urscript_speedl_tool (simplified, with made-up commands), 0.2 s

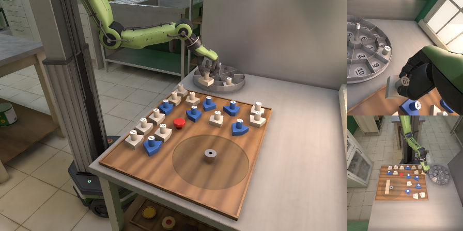R 141 441 985, 0 100 1, 100 0 3, 15, tips 15 31 124, 23 62 125, 6 62 125, -10 43 56. Base. Camera 568, 0 56 83, 100 1 0

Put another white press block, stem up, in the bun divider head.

speedl(in_tool([0.000, 0.000, 0.000, 0.00, -0.02, 0.01]), a=5)
rq_move(253)
set_thumb([0.000, 0.000, 0.000])
set_index([0.000, 0.000, 0.000])
set_middle([0.000, 0.000, 0.000])
set_ring([0.000, 0.000, 0.000])
set_base([0.000, 0.000, 0.10])
